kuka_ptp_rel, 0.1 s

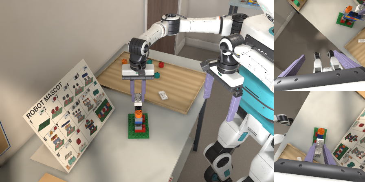R joints 89 32 -81 72 -94 98 -26, 564 -217 172, 0 0 -100, 91 -41 0, 30. L joints 109 25 -85 108 111 -97 85, 368 60 277, 0 0 -100, 0 -100 0, 128. Torso joints 353. Base. Camera 977 673 1001, -32 -71 -63, -91 42 0

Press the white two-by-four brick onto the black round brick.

R: PTP_REL {A1 -0.52, A2 0.10, A3 -0.18, A4 0.14, A5 -0.28, A6 -0.56, A7 -0.22}
R: GRIP(0.9)
L: PTP_REL {A1 0.01, A2 0.03, A3 0.01, A4 0.06, A5 0.01, A6 0.01, A7 0.03}
